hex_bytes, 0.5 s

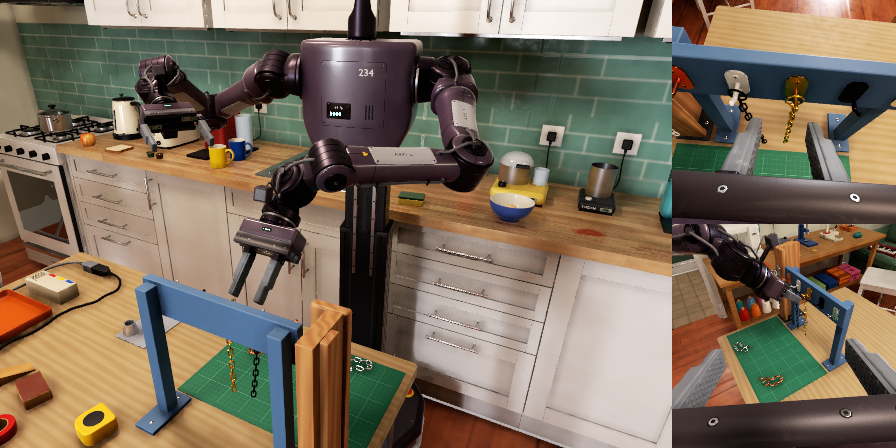R -325 242 960, 51 39 -77, -82 -3 -57, 110. L -141 413 641, -33 68 -65, -89 0 45, 40. Camera 1540, 0 41 91, 100 -1 0

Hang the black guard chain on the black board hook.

8037FD80580080080000081D5A380F800800800A31
